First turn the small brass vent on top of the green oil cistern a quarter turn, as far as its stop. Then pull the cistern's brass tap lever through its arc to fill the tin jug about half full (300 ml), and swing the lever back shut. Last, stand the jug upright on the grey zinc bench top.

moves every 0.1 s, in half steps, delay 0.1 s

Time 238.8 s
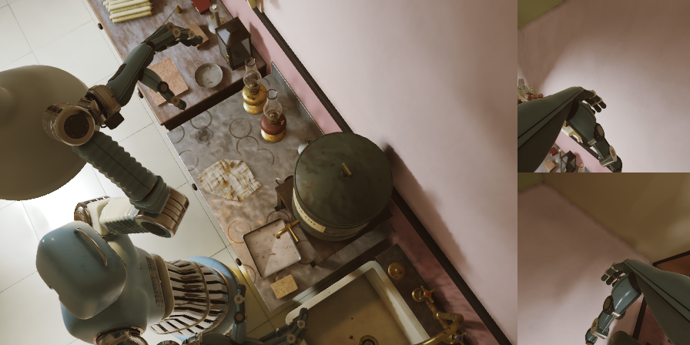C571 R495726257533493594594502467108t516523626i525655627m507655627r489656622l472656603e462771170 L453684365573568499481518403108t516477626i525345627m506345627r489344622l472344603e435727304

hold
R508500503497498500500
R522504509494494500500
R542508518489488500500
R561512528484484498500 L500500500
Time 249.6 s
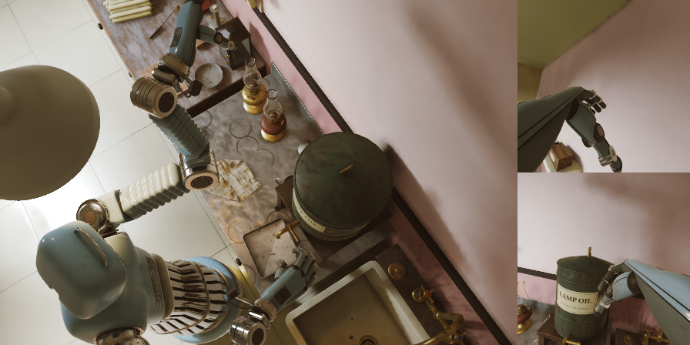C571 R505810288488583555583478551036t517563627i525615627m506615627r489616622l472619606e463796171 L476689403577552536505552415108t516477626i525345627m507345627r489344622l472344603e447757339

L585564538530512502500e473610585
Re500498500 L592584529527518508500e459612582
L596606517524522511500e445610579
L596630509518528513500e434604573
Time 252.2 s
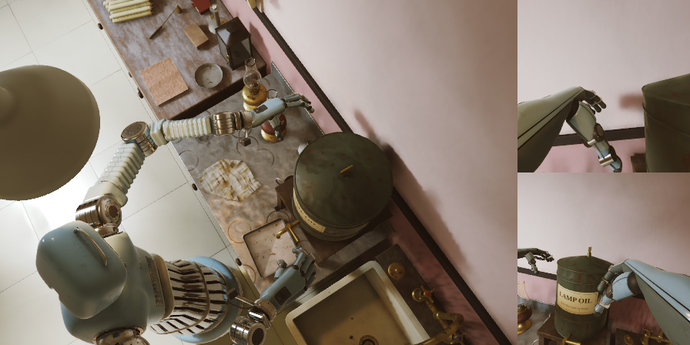C571 R505810288488583555583478551036t517563627i525615627m506615627r489616622l472619606e463796171 L510826400555579473429527435108t516477626i525345627m506345627r489344622l472344603e385820383

R499518499e500530503 L500520500e504532493
R499530499e500546503 L499532499e504546493
R500538500e501556504 L500538500e504554493
R500548500e500564506 L500546500e506560492
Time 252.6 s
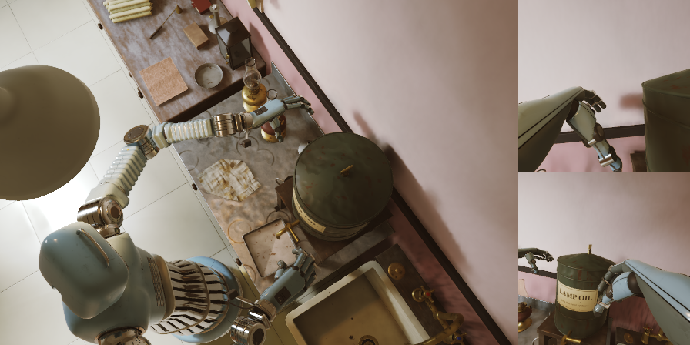C571 R505814288488583555583478551036t517563627i525615627m506615627r489616622l472619606e463802171 L510830400555579473429527435108t516477626i525345627m506345627r489344622l472344603e385826382

R500554500e497568506 L500554500e503562489
R500552500e498562504 L499554499e502556490
R500542500e500552503 L499542499e503548494
R499538499e500548503 L500536500e503546497
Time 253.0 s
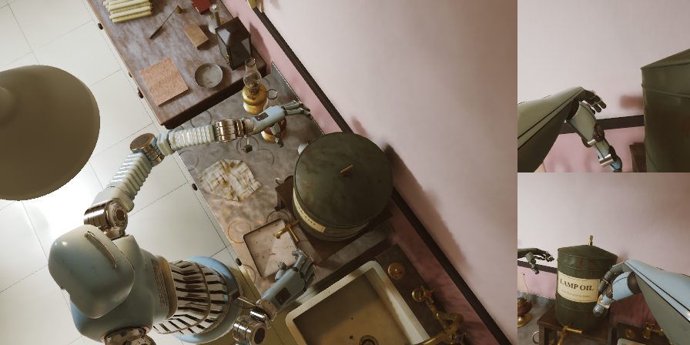C571 R505825288488583555583479551036t517563627i525615627m506615627r489616622l472619606e462816172 L510841400555579473429527435108t516477626i525345627m506345627r489344622l472344603e386839380

R497540500e500550503 L500540500e503548497
R499542501e501552504 L500542500e502550496
R500542500e500550503 L499542499e503550494
R500544500e500550503 L499542499e503548494
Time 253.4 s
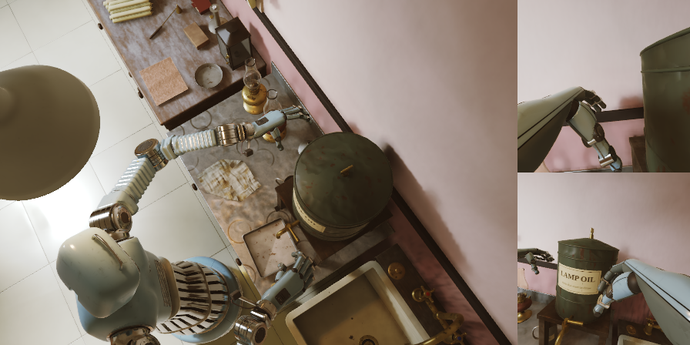C571 R505834288488583555583478551036t517563627i525615627m506615627r489616622l472619606e462827173 L510850400555579473429527435108t516477626i525345627m506345627r489344622l472344603e387849379

R499540499e500548503 L500540500e503544497
R499538499e500546503 L500540500e503544497
R500540500e500546503 L500540500e503546497
R500540500e501548504 L499540499e503546497
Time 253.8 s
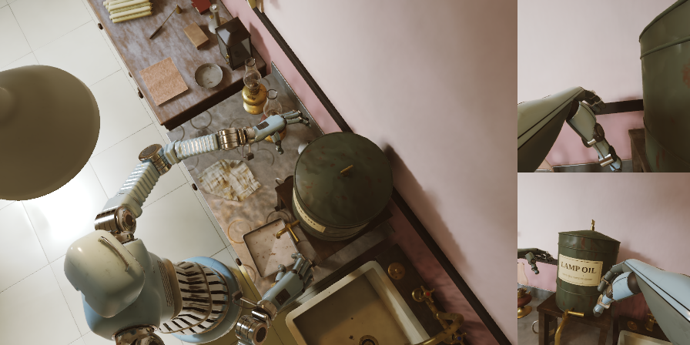C571 R505843288488583555583479551036t517563627i525615627m506615627r489616622l472619606e462837173 L510859400555579473429527435108t516477626i525345627m506345627r489344622l472344603e387859378

R500540500e501550504 L499540499e504548496
R499540499e501550504 L500540500e504548496
R499542499e501550504 L500540500e504548496
R500542500e501550504 L500540500e504548496
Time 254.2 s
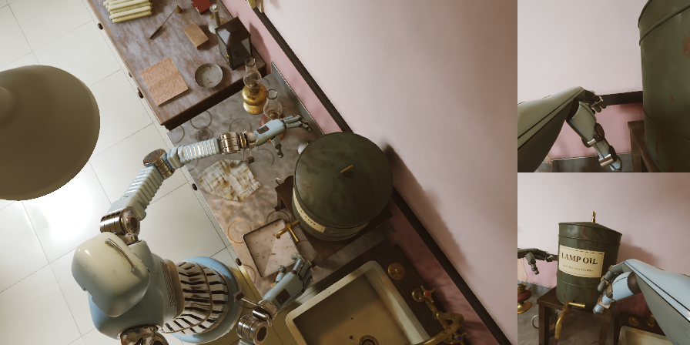C571 R505852288488583555583479551036t517563627i525615627m506615627r489616622l472619606e462848174 L510868400555579473429527435108t516477626i525345627m506345627r489344622l472344603e388870377

R500538500e503550506 L499536499e504548496
R500528500e505546506 L499528499e507544499
R499518499e505534506 L500518500e507532499
Re501518504 Le506518497
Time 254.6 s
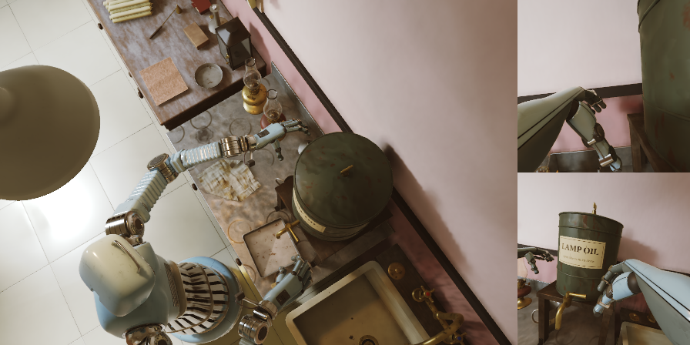C571 R505860288488583555583479551036t517563627i525615627m506615627r489616622l472619606e463859174 L510875400555579473429527435108t516477626i525345627m506345627r489344622l472344603e389880376

hold
L499502499
hold
hold
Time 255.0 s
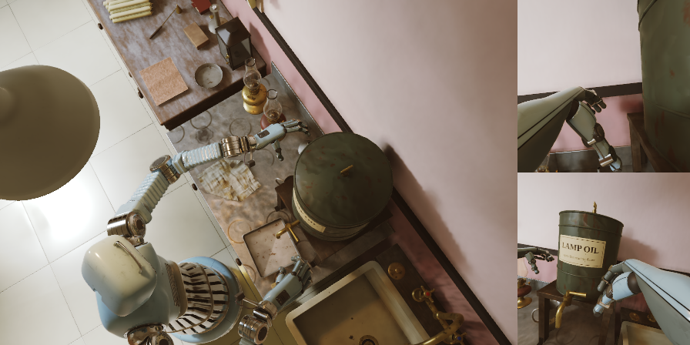C571 R505861288488583555583478551036t517563627i525615627m506615627r489616622l472619606e463861175 L510877400555579473429527435108t516477626i525345627m506345627r489344622l472344603e389882376

L496514501497504500500
L490530501494508500500
R499500501 L486552500489512500500
L483568497483516499500
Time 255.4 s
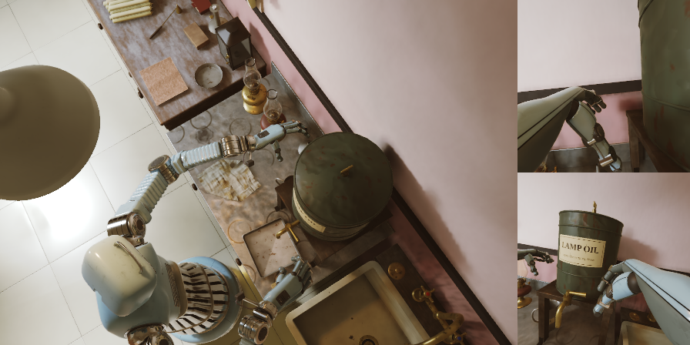C571 R505861288488583555583478551036t517563627i525615627m506615627r489616622l472619606e463861175 L509880400554579470427526437108t516477626i525345627m507345627r489344622l472344603e387882376

L482582495477514496500
L482588492475512496500
L483592488473508495500
L485592484470506495500
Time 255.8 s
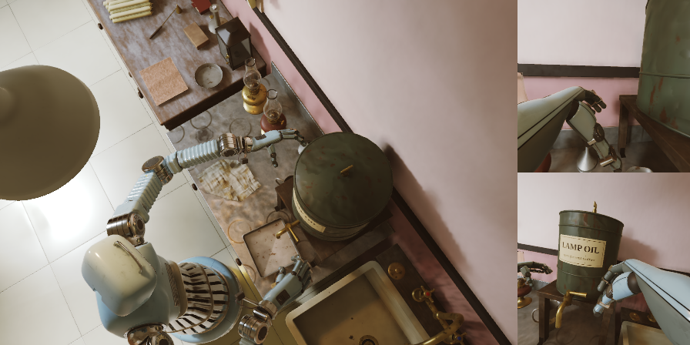C571 R505861288488583555583478551036t517563627i525615627m506615627r489616622l472619606e463862175 L505897398551572452421517441108t516477626i525345627m506345627r489344622l472344603e381884376

L484594480469504496500
L484592480470502495500
L485584481475502496500
L485574481477504499500
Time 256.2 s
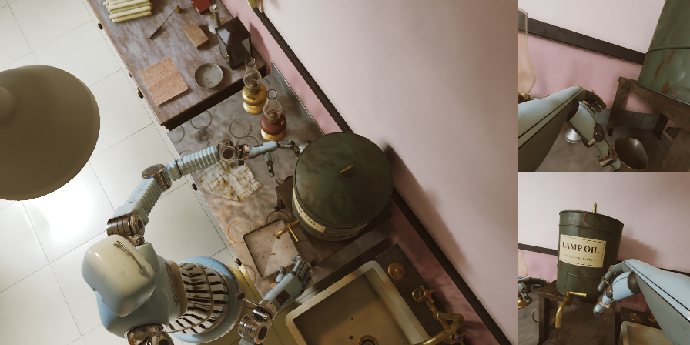C571 R505861288488583555583478551036t517563627i525615627m506615627r489616622l472619606e463861175 L502916393552557436419508441108t516477626i525345627m506345627r489344622l472344603e380892369

L488556487483504499500
L490538493489504500500
L494520497494502500500
hold
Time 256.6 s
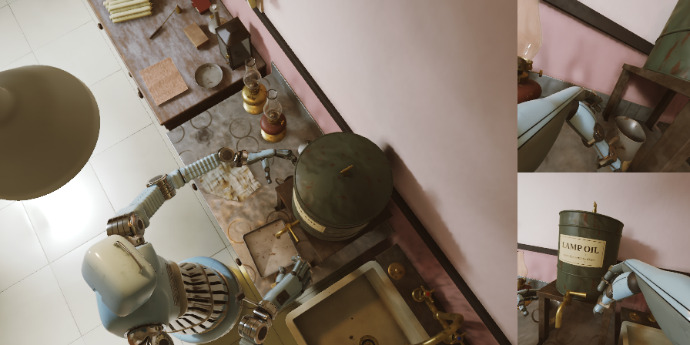C571 R505861288488583555583478551036t517563627i525615627m506615627r489616622l472619606e463861175 L499928390550547428418501443108t516477626i525345627m506345627r489344622l472344603e383898363

hold
hold
L507502493500502503500
L516506485500506503500
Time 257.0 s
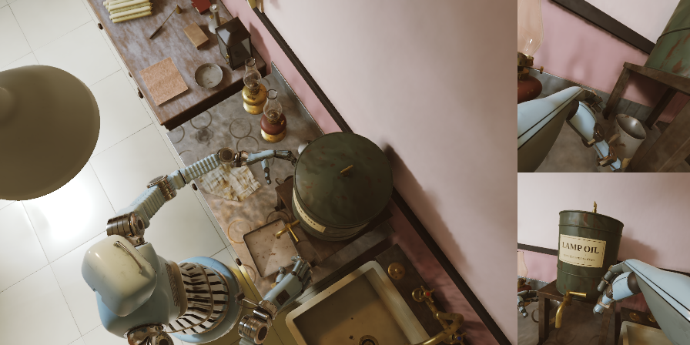C571 R505861288488583555583478551036t517563627i525615627m506615627r489616622l472619606e463861175 L499929390550547427418500443108t516477626i525345627m506345627r489344622l472344603e383898362

L526510475500510500500
L532512467500512500500
L535514464500514500500
L534514469500514500500
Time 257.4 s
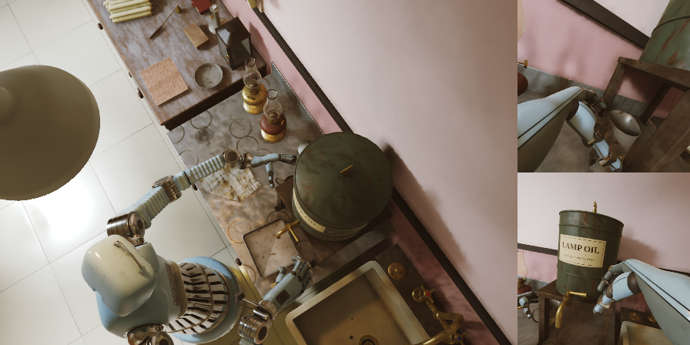C571 R505861288488583555583478551036t517563627i525615627m506615627r489616622l472619606e463862175 L504931385545547424414500449108t516477626i525345627m506345627r489344622l472344603e389898361

L526510475500510500500
L516504485
L506502492501502501500
hold
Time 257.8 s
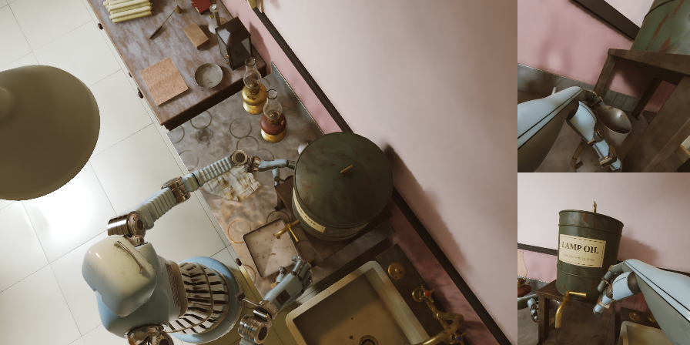C571 R505861288488583555583478551036t517563627i525615627m506615627r489616622l472619606e463862175 L510934379539547421410500456108t516477626i525345627m506345627r489344622l472344603e397897360

hold
hold
L501502499t500495500i500505500m500505500r500505500l500503502
L503502497
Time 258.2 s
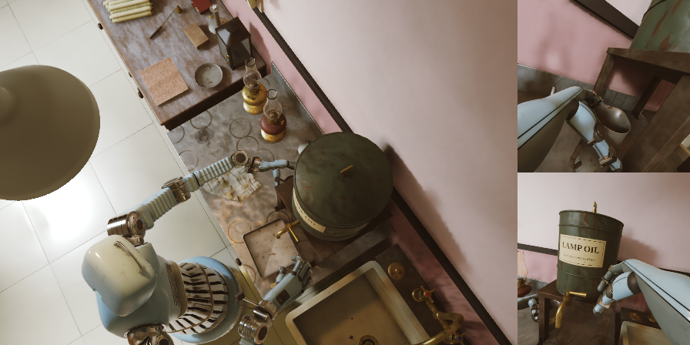C571 R505861288488583555583478551036t517563627i525615627m506615627r489616622l472619606e463862175 L510934379538547421410499456108t516477626i525345627m506345627r489344622l472344603e397896360

Lt500495500i500505500m500505500r500505500l500503502
Lt500502500i500505500m500505500r500505500l500506501
Li500505500m500505500r500505500l500506501
Li500505500m500505500r500505500l500505500
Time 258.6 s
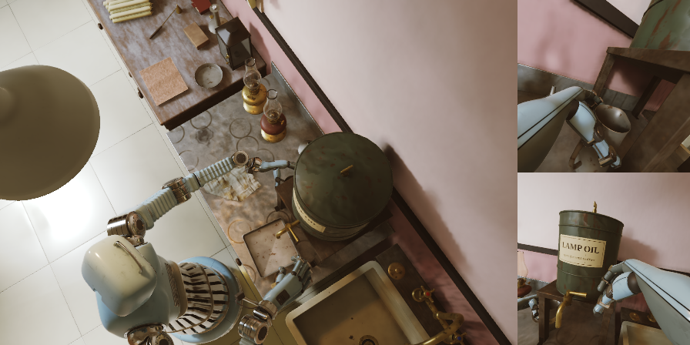C571 R505861288488583555583478551036t517563627i525615627m506615627r489616622l472619606e463862175 L510934378538547421410499456105t516474626i525352627m506352627r489351622l472351607e398896360

Li500505500m500505500r500505500l500504499
Li500505500m500505500r500505500l500505500
Li500505500m500505500r500505500l500505500
Li500505500m500505500r500505500l500505500
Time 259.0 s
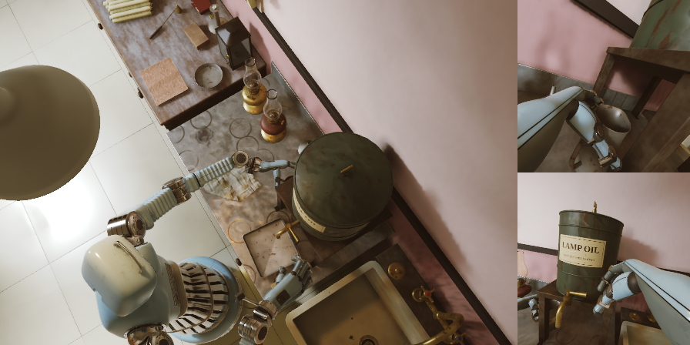C571 R505861288488583555583478551036t517563627i525615627m506615627r489616622l472619606e463862175 L510934378538547421410499456100t516475627i525359627m506358627r489358622l473358606e398896360

Lt500501500i500505500m500505500r500505500l500505500
Li500505500m500505500r500505500l500505500
Lt500501500i500505500m500505500r500505500l500505500
Li500505500m500505500r500505500l500504500
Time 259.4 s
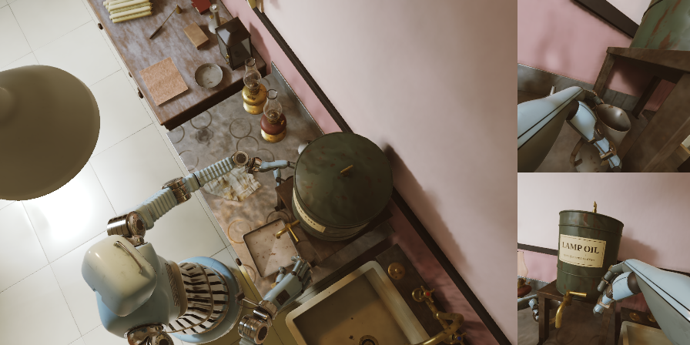C571 R505861288488583555583478551036t517563627i525615627m506615627r489616622l472619606e463862175 L510934378538547421410499456096t516477627i525365627m506364627r489364622l473364606e398896360

Li500501500m500505500r500505500l500504500
Li500499500m500505500r500505500l500504500
Lm500505500r500505500l500504500
Lt500485503i500505500m500502500l500501500
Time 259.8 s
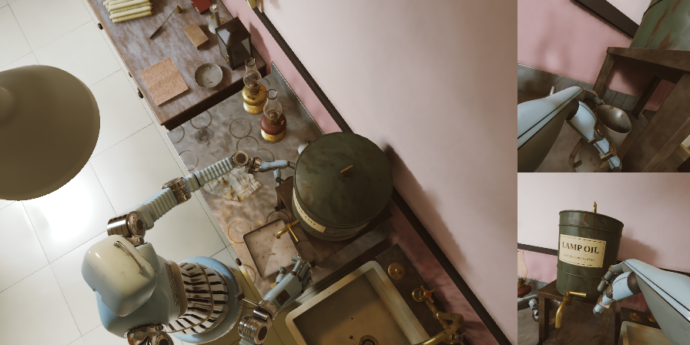C571 R505861288488583555583478551036t517563627i525615627m506615627r489616622l472619606e463862175 L510934378538547421410499456093t516477626i525367627m506369627r489369622l473369606e398896360

Lt500477504i500511501m500503500
L497498503t500473504i499515501m500505500
L493496510t500482501m500508499
L487496518t501488499i499513500m500509499r500502500l500501500
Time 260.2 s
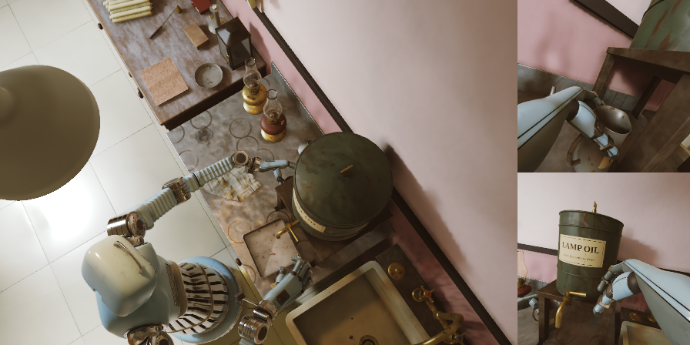C571 R505861288488583555583478551036t517563627i525615627m506615627r489616622l472619606e463862175 L510934379538547421410499456071t515458630i525370628m506370627r489372622l473370607e398896360

L482496525
L482498525i499514499r500503500
L484500524500502500500t501488501i499515499
L488500517
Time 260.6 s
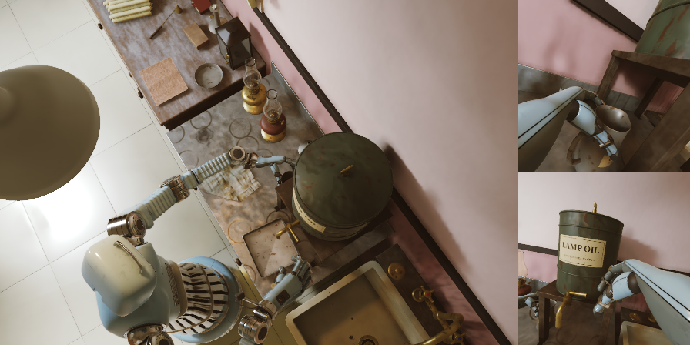C571 R505861288488583555583478551036t517563627i525615627m506615627r489616622l472619606e463862175 L507934383539547421410499456075t516461628i525369628m506369628r489372622l473371606e397895361

L493502510
hold
L497502500
hold
hold
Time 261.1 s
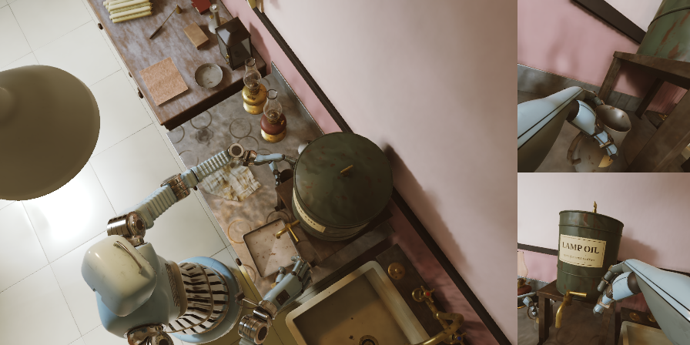C571 R505861288488583555583478551036t517563627i525615627m506615627r489616622l472619606e463862175 L505934386538547420410500457075t516460629i525369628m506369628r489372622l473371606e397894362

L500502500t501491501i499512500m500508500r500502500
Lt500497500i500504500m500503500r500501500
Lt500500501i500499500m500499500r500499500l500499500
Lt500502500i500497500m500497500r500497500l500496500
Lt500504500i500495500m500495500r500495500l500495500
Lt500511498i500486499m500485498r500482499l500480500
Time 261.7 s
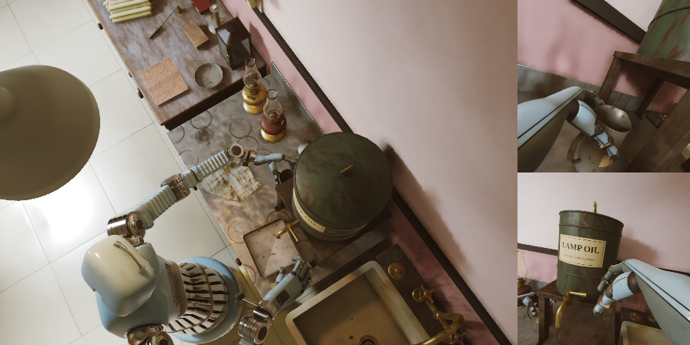C571 R505861288488583555583478551036t517563627i525615627m506615627r489616622l472619606e463862175 L505934386538547421410499457078t516462629i525367628m507367628r489371622l472370607e397894362

Lt500518496i500485499m500483499r500485499l500480499
Lt500518495m500488499r500488500l499482496
Lt500507498i500496500m500496500r500493500l501498500
Lt500497501l501502502
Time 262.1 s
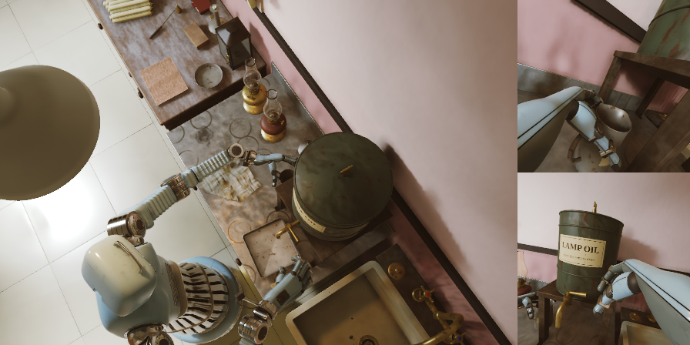C571 R505861288488583555583478551036t517563627i525615627m506615627r489616622l472619606e463862175 L505934386538547420410499457106t516475627i525353627m507352627r489355622l472349606e397894362

Lt500492502l501502502
hold
L500500500500498500500
L499500499500494500500t500498500
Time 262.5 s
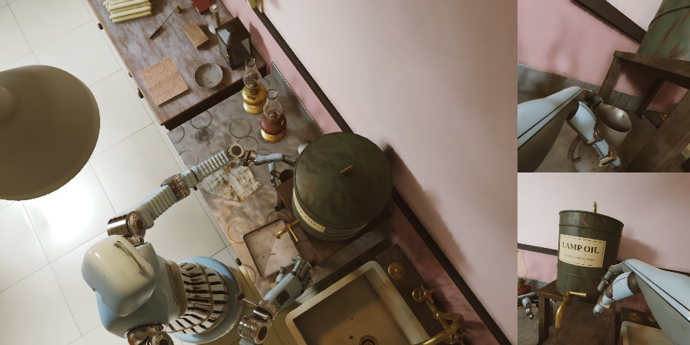C571 R505861288488583555583478551036t517563627i525615627m506615627r489616622l472619606e463862175 L505934386538547420410499457106t516473627i525351628m507350627r489350622l473348606e397894362

L499502499499490499500t500499500
L499500496499484499500
L499502496499476499500
L497502494499472499500
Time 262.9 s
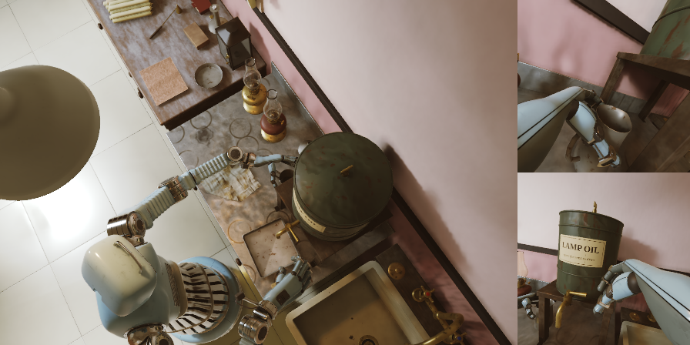C571 R505861288488583555583479551036t517563627i525615627m506615627r489616622l472619606e463862175 L505935385544547423413499450105t516472627i525351628m507350627r489350622l473348607e393897361

L497502494497470497500
L497502494497472497500
L497502494497476497500e472506496
L499500496499482499500
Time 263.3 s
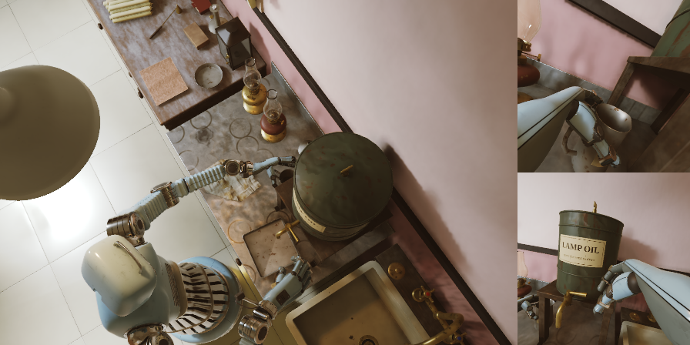C571 R505861288488583555583478551036t517563627i525615627m506615627r489616622l472619606e463862175 L505935385560545434426499432105t516472627i525351628m507350627r489350622l473348607e385902357

L500500497499490499500
L500498497499496499500
L499498499500498500500
L500500500
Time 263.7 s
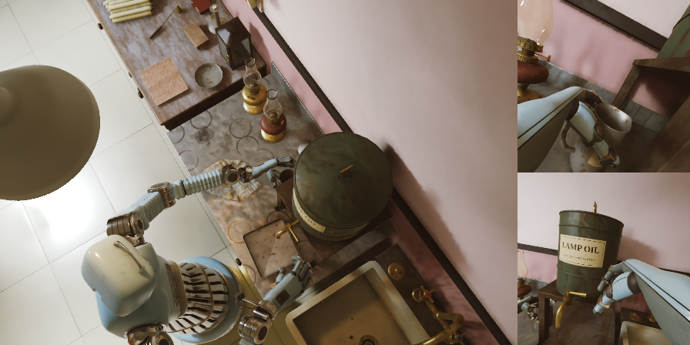C571 R505861288488583555583478551036t517563627i525615627m506615627r489616622l472619606e463861175 L506935385566544439433500426105t516472627i525351628m507350627r489350622l473348607e382902356

L500500500
Lt500498500i500505499m500505500r500506500l500502500
Lt500497502i500505500l500504500
L499500499500498500500t500496501i500505500m500505500r500506501
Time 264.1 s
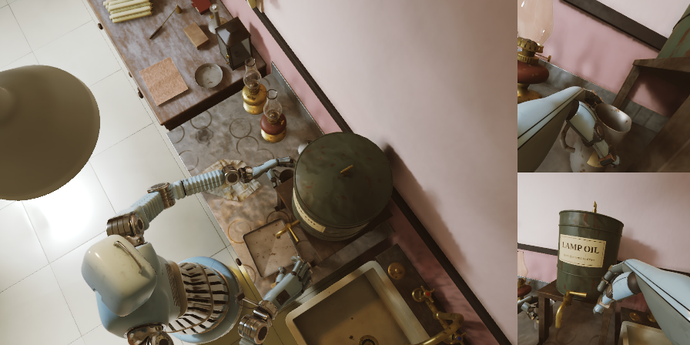C571 R505861288488583555583478551036t517563627i525615627m506615627r489616622l472619606e463861175 L506935385567544440433500426103t516471627i525352628m507351627r489351622l473349607e382902356

Lt500494500i500505500m500505500r500506501
Li500505500m500505500r500506500l499502498
Lt500495498i500505500m500505500l499503499
Li500505500m500505500r500505500l500504499
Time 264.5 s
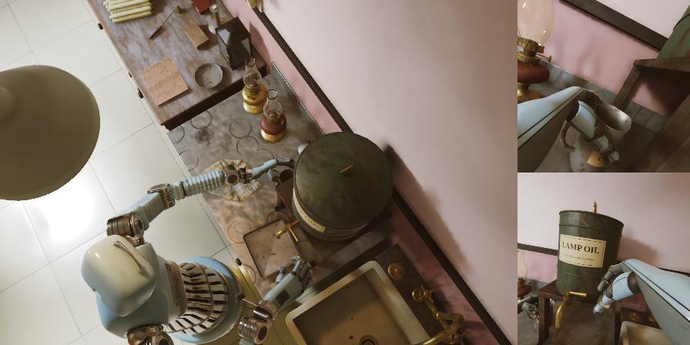C571 R505861288488583555583478551036t517563627i525615627m506615627r489616622l472619606e463861175 L506935384567544440434500425092t516467628i525359627m507358627r489360623l473353607e382903356

Lt500502499i500505500m500505500r500505500l500504499
Li500505500m500505500r500505500l500505500
Lt500504500i500499500m500505500r499500500l500505500
Li500498500m500505500r500498500l500505500
